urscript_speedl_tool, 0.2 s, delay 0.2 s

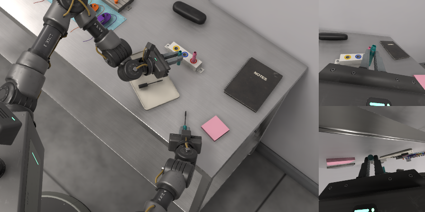R 167 1449 721, 8 57 81, -100 1 9, 13. L 139 1357 986, 85 21 48, 50 0 -87, 14. Camera 2326, 4 87 49, 100 -5 0

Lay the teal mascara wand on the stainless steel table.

speedl(in_tool([0.004, 0.001, 0.001, 0.00, 0.00, 0.00]), a=5) # right
rq_move(255) # right
speedl(in_tool([0.000, 0.000, 0.000, 0.00, 0.00, 0.00]), a=5) # left
rq_move(254) # left
